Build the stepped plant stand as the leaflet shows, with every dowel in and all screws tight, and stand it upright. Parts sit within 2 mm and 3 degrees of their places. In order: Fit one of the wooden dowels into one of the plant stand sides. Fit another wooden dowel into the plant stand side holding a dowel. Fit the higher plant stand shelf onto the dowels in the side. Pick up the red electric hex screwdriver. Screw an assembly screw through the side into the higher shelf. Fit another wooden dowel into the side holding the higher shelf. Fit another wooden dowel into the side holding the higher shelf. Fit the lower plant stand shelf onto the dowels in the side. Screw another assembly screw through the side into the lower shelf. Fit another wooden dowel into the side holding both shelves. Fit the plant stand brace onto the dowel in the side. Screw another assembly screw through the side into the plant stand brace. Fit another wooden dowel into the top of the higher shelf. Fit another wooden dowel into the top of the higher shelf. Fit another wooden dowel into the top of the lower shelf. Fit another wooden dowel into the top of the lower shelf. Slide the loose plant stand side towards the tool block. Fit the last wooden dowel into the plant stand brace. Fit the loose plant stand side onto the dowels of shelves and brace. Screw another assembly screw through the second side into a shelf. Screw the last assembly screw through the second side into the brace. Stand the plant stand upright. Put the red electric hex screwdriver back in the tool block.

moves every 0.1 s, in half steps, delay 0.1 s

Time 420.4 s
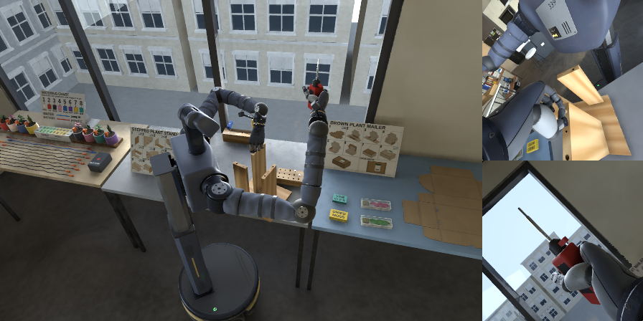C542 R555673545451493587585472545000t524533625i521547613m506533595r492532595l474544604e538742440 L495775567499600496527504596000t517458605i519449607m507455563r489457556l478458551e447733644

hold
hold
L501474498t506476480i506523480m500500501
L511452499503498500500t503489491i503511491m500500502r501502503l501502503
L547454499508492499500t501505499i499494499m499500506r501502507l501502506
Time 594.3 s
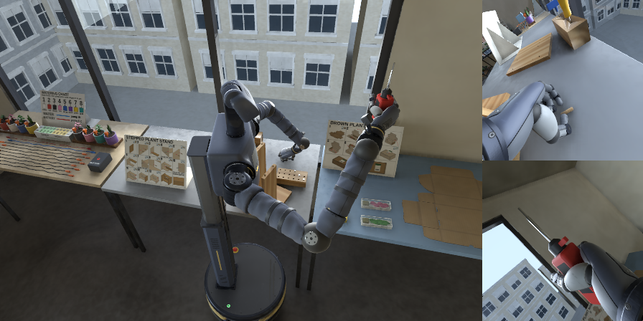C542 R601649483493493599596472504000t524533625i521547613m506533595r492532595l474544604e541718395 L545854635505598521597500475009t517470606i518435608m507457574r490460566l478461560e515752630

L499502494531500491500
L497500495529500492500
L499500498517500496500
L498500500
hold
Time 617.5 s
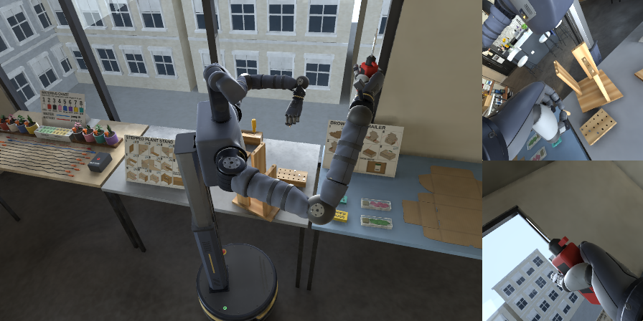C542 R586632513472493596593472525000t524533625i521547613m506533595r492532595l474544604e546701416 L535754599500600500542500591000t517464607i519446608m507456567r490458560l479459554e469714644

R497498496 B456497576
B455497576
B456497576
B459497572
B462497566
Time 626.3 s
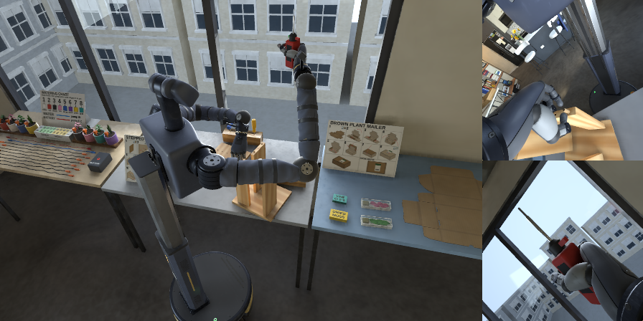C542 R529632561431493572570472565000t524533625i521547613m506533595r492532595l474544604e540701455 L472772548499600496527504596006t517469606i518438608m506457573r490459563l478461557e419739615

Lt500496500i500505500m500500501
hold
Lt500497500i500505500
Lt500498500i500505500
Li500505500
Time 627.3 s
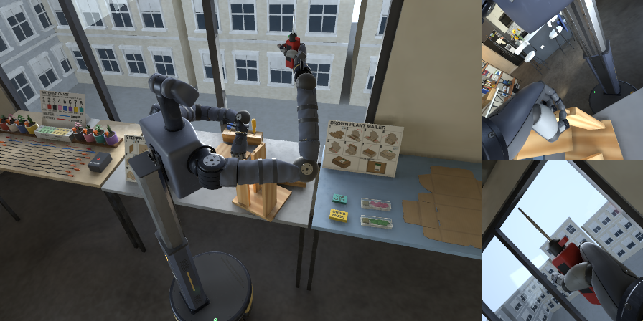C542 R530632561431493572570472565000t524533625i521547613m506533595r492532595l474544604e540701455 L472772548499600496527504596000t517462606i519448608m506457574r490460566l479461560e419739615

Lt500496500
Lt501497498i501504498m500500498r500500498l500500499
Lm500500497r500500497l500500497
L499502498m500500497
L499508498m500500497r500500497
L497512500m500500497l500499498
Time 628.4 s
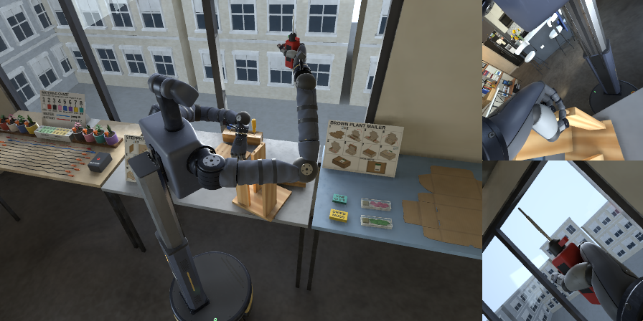C542 R529632561431493572570472565000t524533625i521547613m506533595r492532595l474544604e540702455 L472773548499600496527504596000t518461605i520450605m506456569r490459561l478460555e419740614

L500530503i506525479r500499497
L498532501t505471478m500500497l500499498
L498536501m500500497r500499497l500500498
L498538501m500499498l500500498
L503500500500500500500m500499498
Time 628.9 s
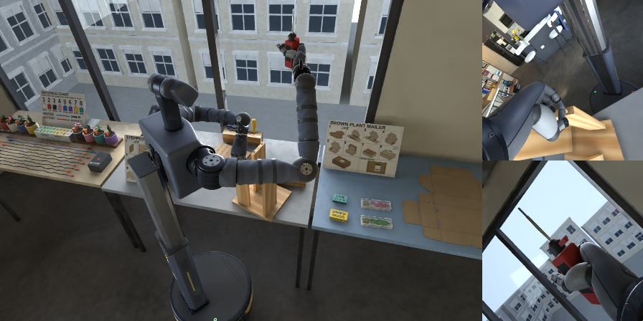C542 R529632561431493572570472565000t524533625i521547613m506533595r492532595l474544604e540702455 L472775548499600495527505596000t518459604i520449605m506456564r490458557l478459552e418741614

L501498502r500499499
L500502500500500500500t506473477i507526477
Li506525477
Lt505474478i506525478
hold
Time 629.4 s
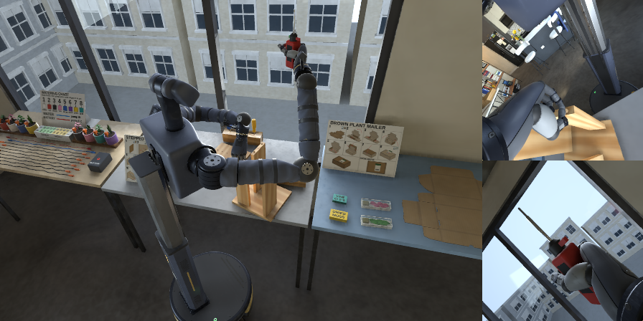C542 R530632561431493572570472565000t524533625i521547613m506533595r492532595l474544604e540702455 L472775548499600495527505596000t517458606i519449607m506455563r490457556l478459551e418741614

L498502501
L498506501t505475478
L498512501503500500500i506524479
L498518501t505474477i506525477
L498522501t506473476i507526476
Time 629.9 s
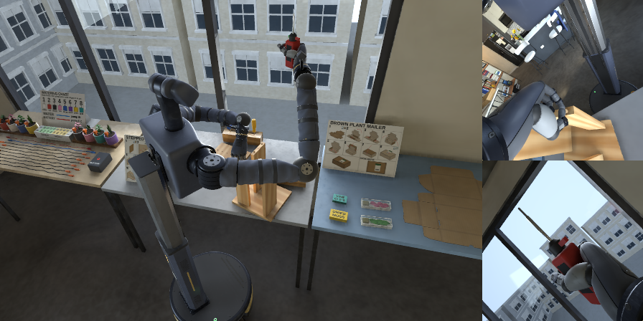C542 R529632561431493572570472565000t524533625i521547613m506533595r492532595l474544604e540701455 L472775548499600496527504596000t517458606i519449607m506455563r490457556l478459551e418740614

L498528501
L498532501
L498534501i507527478
L497534500t506474478
L497534500501500502500
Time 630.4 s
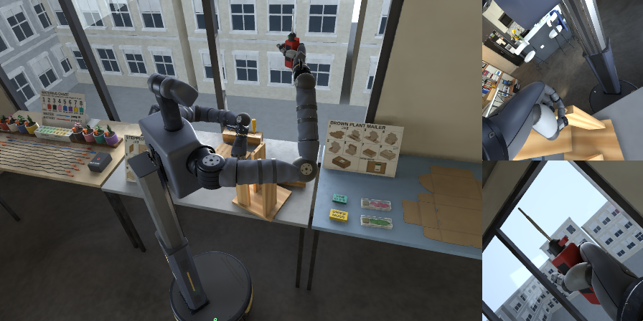C542 R529632561431493572570472565000t524533625i521547613m506533595r492532595l474544604e540702455 L472775548499600496527504596000t517457604i519447605m506455563r490457556l478459551e418741614

L498534501
L498534501
Lt506474479
hold
R504500502
hold
L498532501
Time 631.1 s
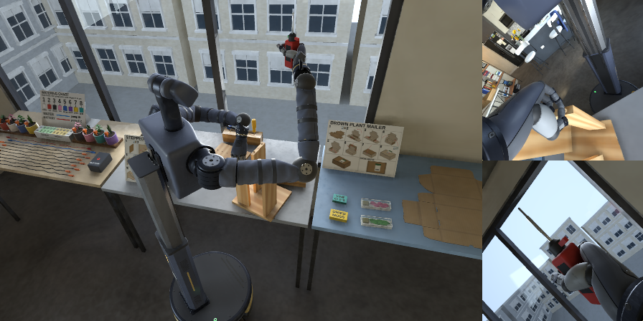C542 R529632561431493572570472565000t524533625i521547613m506533595r492532595l474544604e540702455 L472776548499600495527505596000t517457604i519447605m506455563r490457556l478459551e418741614

L497520500
L497508500
L498496501
L497482500
L497462500t506474476
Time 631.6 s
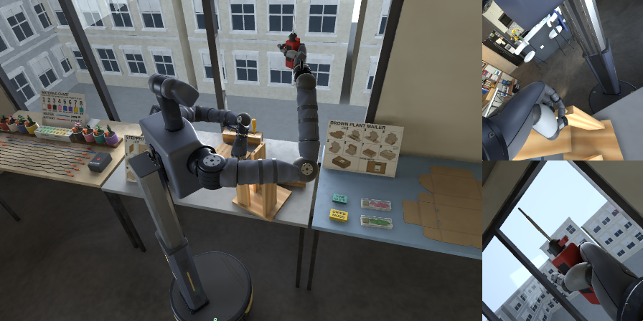C542 R530632561431493572570472565000t524533625i521547613m506533595r492532595l474544604e540702455 L472775548498600496527504596000t517457606i519448607m506455563r490457556l478459551e419740615

L494446499i507527476
L479440505
L463440510
L455450513
L457464512
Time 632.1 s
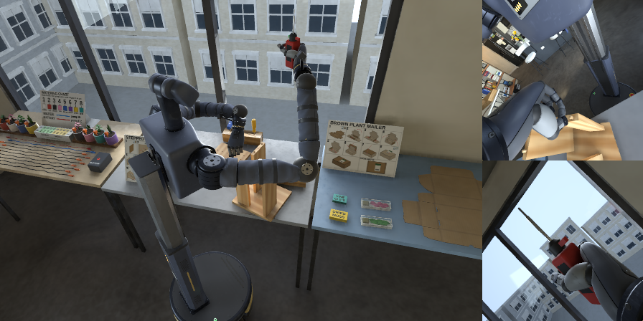C542 R530632561431493572570472565000t524533625i521547613m506533595r492532595l474544604e540701455 L467760549499600496527504596000t517457606i519448607m506455563r490457556l478459551e416734619

L473482507t506476477i507525477m500500499r500499498l500499499
Lt505479481i506522482m500499497l500499498
Lt504483485i505518486r499499498
Lt503487489i504514490r499499498l500499498
Lt502492492i503510493m500499498r499499498
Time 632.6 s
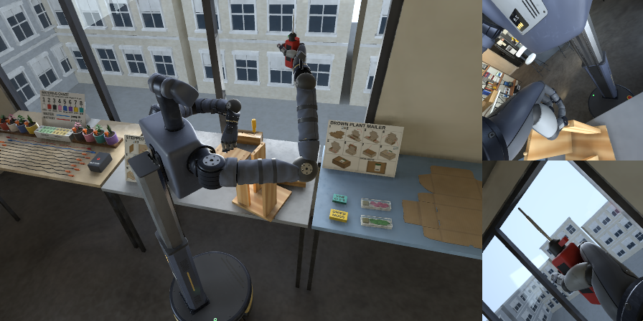C542 R529632561431493572570472565000t524533625i521547613m506533595r492532595l474544604e540701455 L462757551499600496527504596000t517457606i519448607m506454560r490456554l478458550e414733620

Lt501497495i502505496m500499498r500499498l500499498
Lt501498497i501501500
Lt501504505i499490512m500505508r500503502l500501500
Lt500526519i499467522m499499539r500508526l503508511
Lt497546519i500451516m498469562r498486560l504507537
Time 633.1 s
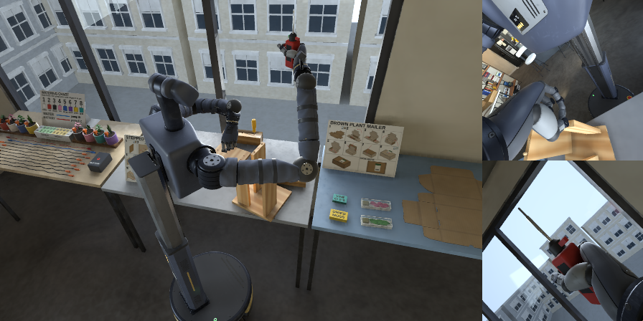C542 R529632561431493572570472565000t524533625i521547613m506533595r492532595l474544604e540701455 L462757551499600496527504596000t518460605i520447609m506455559r490457553l477457548e414733620

Lt497547512i502454504m497443556r497450566l499479557
Lt499530501i502475497m498441530r497435544l491437546
Lt499514498m500464507r499451513l490437523
Lt499506498i501498499m500484500l495455498
Li500499500r500488498l500487495
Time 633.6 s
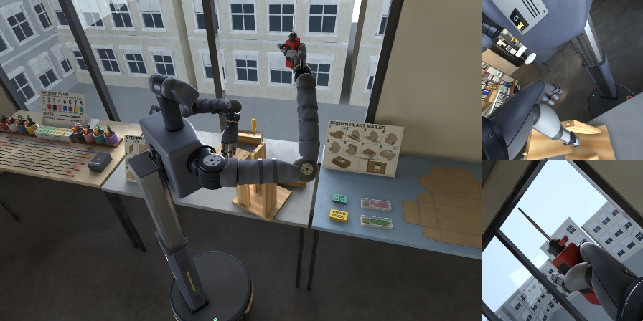C542 R529632561431493572570472565000t524533625i521547613m506533595r492532595l474544604e540702455 L462757551499600496527504596096t516511623i521394624m504398626r487403623l472406608e414733620

Ll501493496
Lr500494499l500494497
Lt500499500l499495497
L498500501i500501500l499496498
L495512521494492502500t500499501
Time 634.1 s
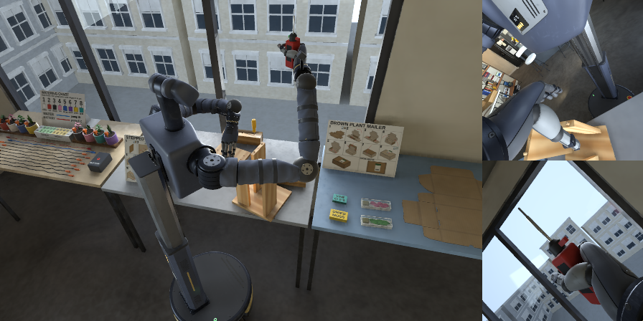C542 R530632561431493572570472565000t524533625i521547613m506533595r492532595l474544604e540702455 L462757551499600496527504596096t515513622i521393624m504394625r487393622l472398603e414733620

L491528544488480504500i500501500
L486540562484472505500
L485544574481468501500
L484546576484466499500
L486544575488464497500
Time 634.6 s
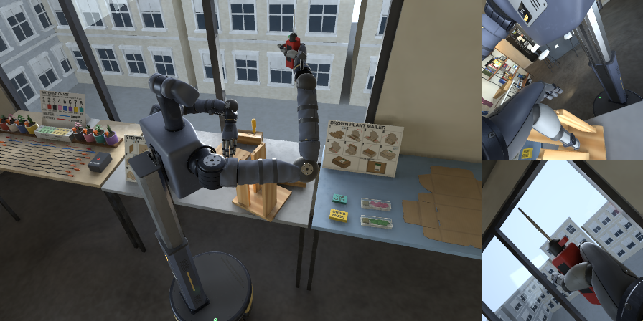C542 R529632561431493572570472565000t524533625i521547613m506533595r492532595l474544604e540702455 L460766565499599483505517598096t515512623i521394624m504394625r487393622l472396602e390733623

L491540572489464496500
L492538570490462493500
L492536570493462490500
L495534571497464490500
L500534570499464488500
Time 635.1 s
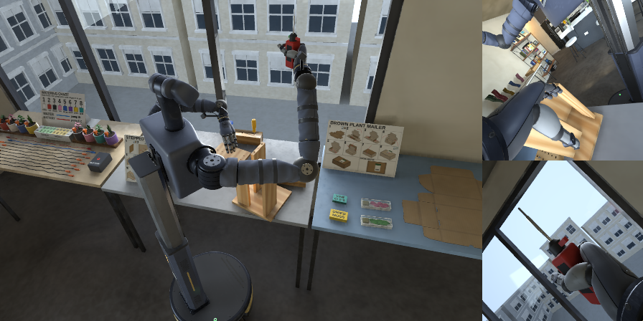C542 R530632561431493572570472565000t524533625i521547613m506533595r492532595l474544604e540702455 L458776584512596475473527592096t515512623i521394624m504394625r487393622l472396602e370728622

L502532570499464488500
L507530570500462487500
L508528568503462488500
L510528567505464486500
L512526566505464486500
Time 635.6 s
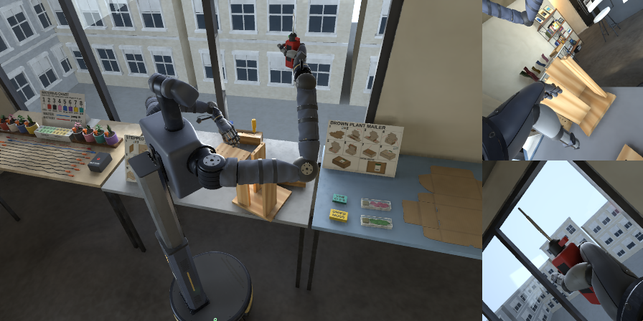C542 R529632561431493572570472565000t524533625i521547613m506533595r492532595l474544604e540702455 L460784603530594483446531578096t515512623i521394624m504394625r487393622l472396602e361725619

L514526566504462489500
L514528566504462489500
L514528562504462489500
L512528560504462492500
L512530560504462492500
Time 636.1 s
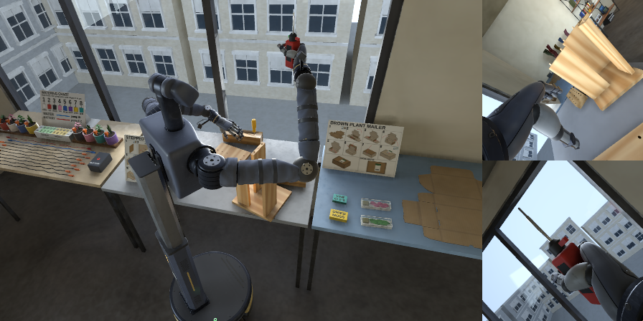C542 R529632561431493572570472565000t524533625i521547613m506533595r492532595l474544604e540702455 L464792622542591499426535557096t515512623i521394624m504394625r487393622l472396602e358727617

L510530560502462493500
L506532555501462494500
L505534554499462496500
L503538550499460498500
L501538549497460500500
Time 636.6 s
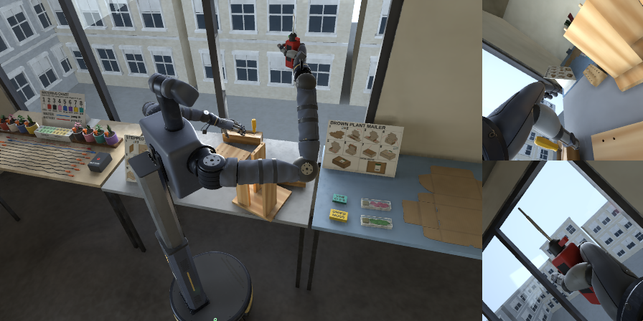C542 R529632561431493572570472565000t524533625i521547613m506533595r492532595l474544604e540702455 L467801638544589515412539527096t515512623i521394624m504394625r487393622l472396602e358733615

L498540544496462501500
L494542539496462501500
L492544536494462502500
L488546531492462506500
L487546530490462507500
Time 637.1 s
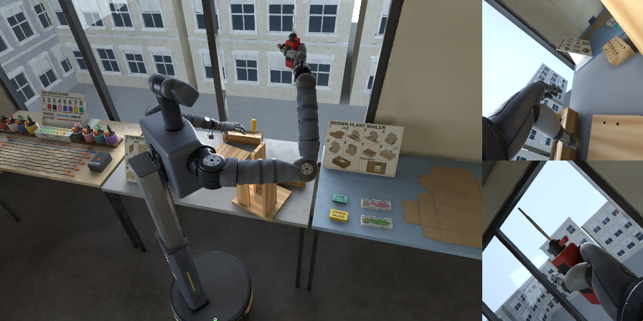C542 R529632561431493572570472565000t524533625i521547613m506533595r492532595l474544604e540702455 L465812650535590525408538492096t515512623i521394624m504394625r487393622l472396602e362738614

L486546525490464507500
L484550519488464507500
L484548515486464508500
L481548511486466511500
L480546507484468512500
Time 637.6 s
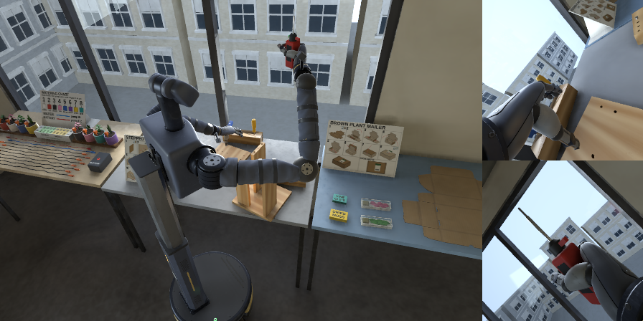C542 R529632561431493572570472565000t524533625i521547613m506533595r492532595l474544604e540702455 L460826656520595523414529457096t515512623i521394624m504394625r487393622l472396602e370738617

L482544503483468510500
L483542500481468511500
L484538499480468513500
L483532500480470513500
L483528500480470513500e534492509
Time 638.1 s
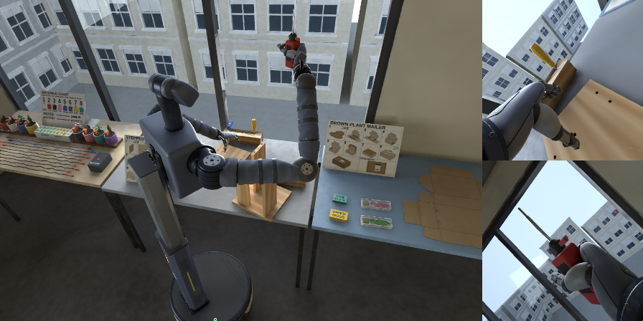C542 R529632561431493572570472565000t524533625i521547613m506533595r492532595l474544604e540702455 L455837656505599509429510430096t515512623i521394624m504394625r487393622l472396602e378739618

L482520503480470513500
L484510509480470513500
L482504513478470511500
L483494518480474510500
L484488519484478509500
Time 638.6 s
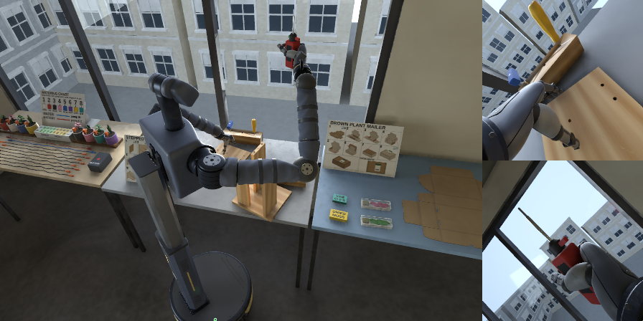C542 R530632561431493572570472565000t524533625i521547613m506533595r492532595l474544604e540701455 L450841657494599489451488413096t515512623i521394624m504394625r487393622l472396602e385736621

L489488516491486504500
hold
hold
hold
hold
hold
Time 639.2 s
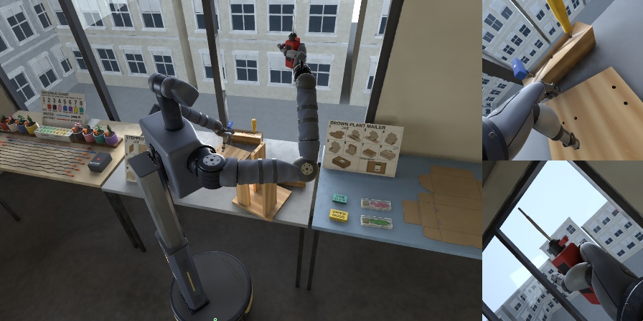C542 R529632561431493572570472565000t524533625i521547613m506533595r492532595l474544604e540701455 L448840660492598483459481411096t515512623i521394624m504394625r487393622l472396602e386735622

L500512517
L499526533
L499532528
L498532514
L496528501
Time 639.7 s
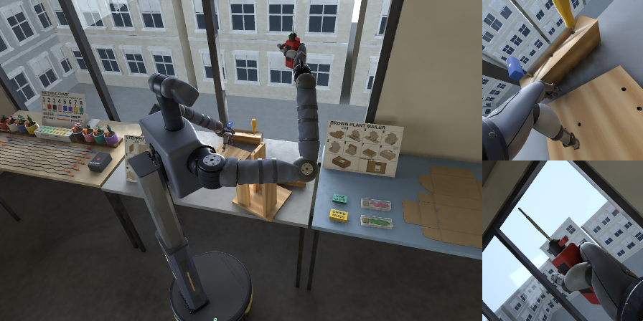C542 R529632561431493572570472565000t524533625i521547613m506533595r492532595l474544604e540701455 L448845665492598483459481411096t515512623i521394624m504394625r487393622l472396602e390738620

L493520490500498500500
L491508477500496500500
L490502463500494500500
L488502454500492500500i500501501m501502500
L489500451500492500500r500503501
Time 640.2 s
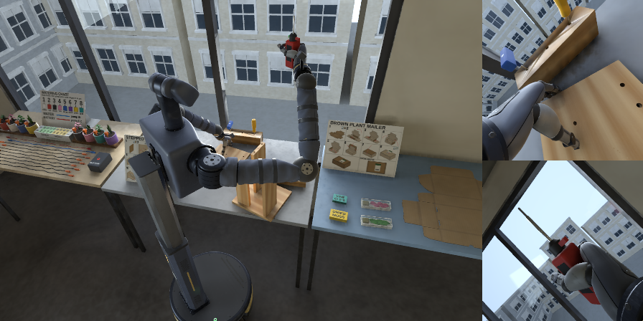C542 R530632561431493572570472565000t524533625i521547613m506533595r492532595l474544604e540701455 L446849659493598483463481409096t515512623i521394624m504392625r487391621l472396602e388741619

L487500450500492500500e477494502
L487498450500494500500m500503501
L487498450500496500500r501503501
L489500451498496501500r501503501
L489500451498496501500r501503501
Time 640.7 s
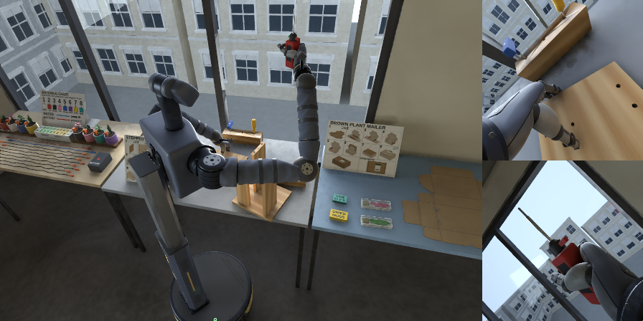C542 R530632561431493572570472565000t524533625i521547613m506533595r492532595l474544604e540701455 L443849646494598483468482407096t515512623i521394624m504393625r488392622l472396602e382740619

L487500450m500503500r500503501
L486500451499496498500
L486500451r500503500
L486500451500496500500i500502500r500503500
L486500451m500502501
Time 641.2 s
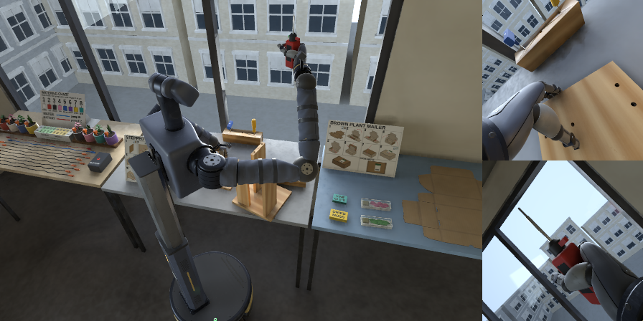C542 R529632561431493572570472565000t524533625i521547613m506533595r492532595l474544604e540702455 L440849633495598483471482406096t515512623i521395624m504394625r488394621l472396602e377741617

L485500454498496501500i500501500
L484498455i500503501
L483500453500496500500r500501501
L483500453i500504501e490502497
L484500452498498501500i500504501e493502498
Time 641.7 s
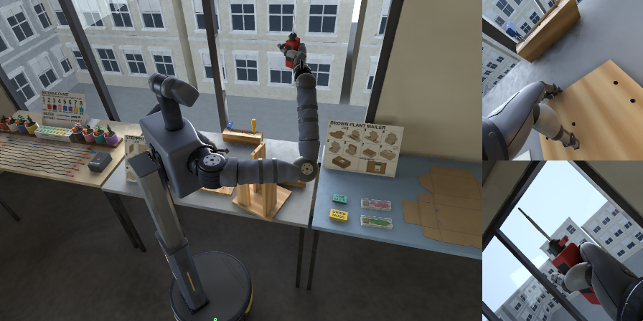C542 R529632561431493572570472565000t524533625i521547613m506533595r492532595l474544604e540702455 L436849621495598483474482405096t515512623i521395624m504394626r488394622l472396602e373741616

L485500456498498501500i500505502r501500500e493502498
L490500473i500506502r500499499
L496500488i499508502m500501500
Li499505501m500500499
L500500497499500498500m500499499r500499500
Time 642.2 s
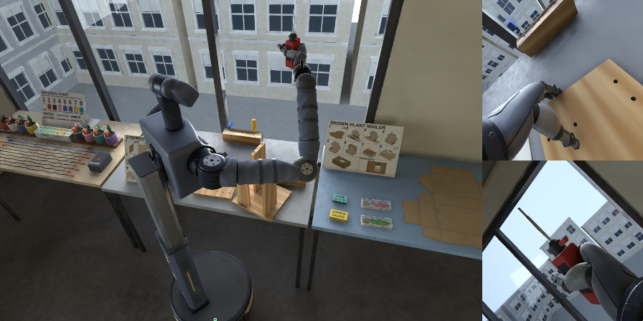C542 R529632561431493572570472565000t524533625i521547613m506533595r492532595l474544604e540702455 L434849615495598482475481405096t515512623i520399625m504395626r488394621l472396602e372742615

Li500503501m500498500
Li501504501
Lm500499500
Li501505501
hold
Li500504501
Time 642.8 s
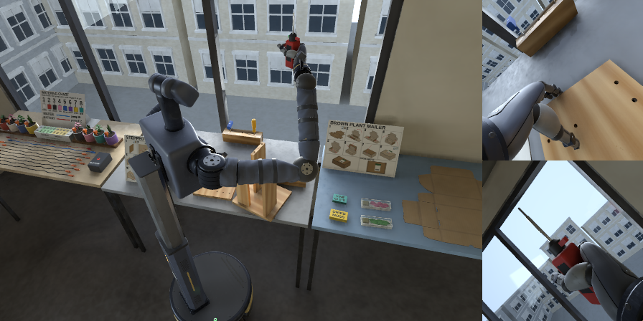C542 R529632561431493572570472565000t524533625i521547613m506533595r492532595l474544604e540702455 L434849615495598482475481405096t515512623i521401626m504394625r488393621l472396602e372742615

L499500498i500504501
Li500505501
hold
L508500497500498500500
L526500495
L547500490500496500500i500504501
L566498481500494500500i500504501
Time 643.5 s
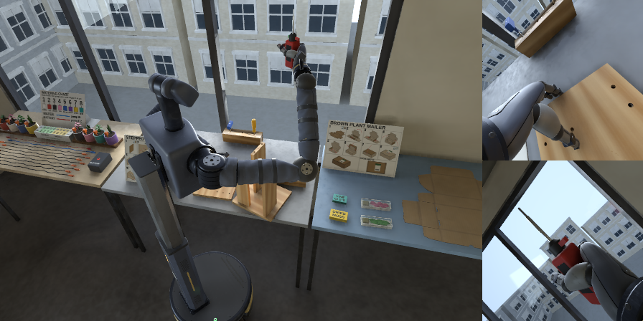C542 R529632561431493572570472565000t524533625i521547613m506533595r492532595l474544604e540702455 L439849614496598481477481405096t515512623i521403626m504394625r488393621l472396602e376744615

L567498476500494500500
L544498475500496500500
L514500472
L491498464
L479500455
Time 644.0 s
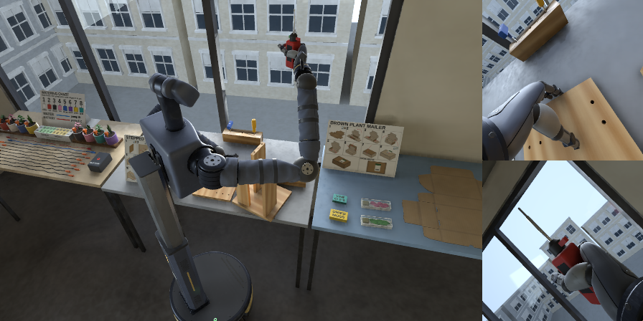C542 R530632561431493572570472565000t524533625i521547613m506533595r492532595l474544604e540702455 L449849609496598481480481404096t515512623i521402626m504393625r488393621l472396602e382749613

L474500455500502500500e492502496
L475500453
L475500453500502500500
L474500452
L475500453498502501500
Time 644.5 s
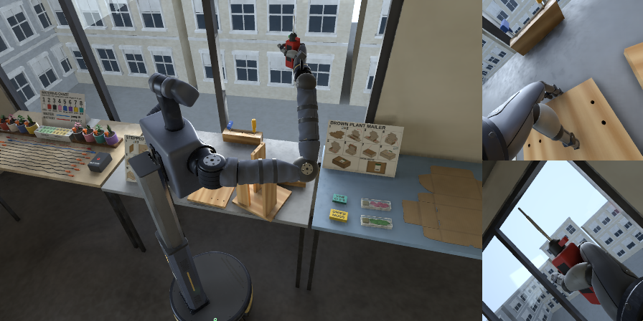C542 R530632561431493572570472565000t524533625i521547613m506533595r492532595l474544604e540702455 L443848596496598482478482404096t515512623i521402626m504393625r488393621l472396602e379751610

L477500452
L478500454500502500500
L479500455500502500500
L481500461i499505501
L484500465500502500500e501506494
